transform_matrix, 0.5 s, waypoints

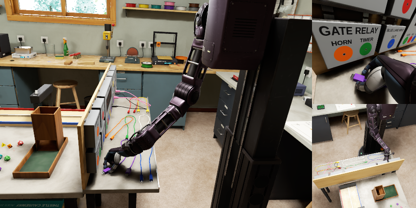R 460 -8 12, 43 35 -83, 63 -77 0, 14, tips 14 21 104, 12 58 105, 6 37 62, -8 34 56, -18 33 50. Base. Camera 363 760 611, -10 -92 -38, -99 8 6
matrix: 0.643 0.633 0.431 0.460 0.526 -0.774 0.352 -0.008 0.556 0.001 -0.831 0.012; gripper: 0.014; thumb: 0.014 0.021 0.104; index: 0.012 0.058 0.105; middle: 0.006 0.037 0.062; ring: -0.008 0.034 0.056; little: -0.018 0.033 0.050
base: 0.000 0.000 0.000

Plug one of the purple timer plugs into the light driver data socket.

matrix: 0.645 0.633 0.428 0.459 0.527 -0.774 0.352 -0.007 0.554 -0.002 -0.833 0.008; gripper: 0.000; thumb: 0.014 0.035 0.101; index: 0.014 0.046 0.102; middle: 0.006 0.037 0.059; ring: -0.008 0.034 0.054; little: -0.018 0.033 0.048
